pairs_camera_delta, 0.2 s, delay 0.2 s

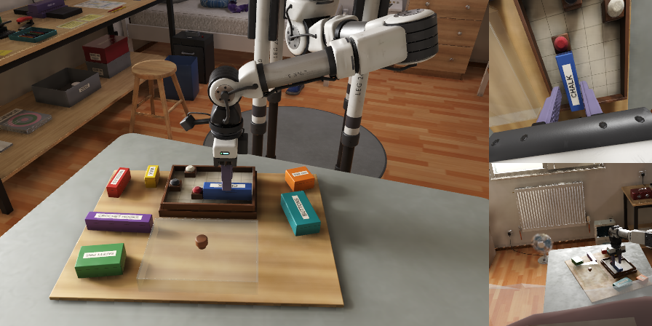R -39 37 896, -1 82 57, 2 -56 82, 33. Base. Camera 613, 1 -83 -56

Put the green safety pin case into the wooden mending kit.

position x=-60 y=+3 z=-58 rotation rx=-0.1 ry=-1.7 rz=-1.1 grip=+38
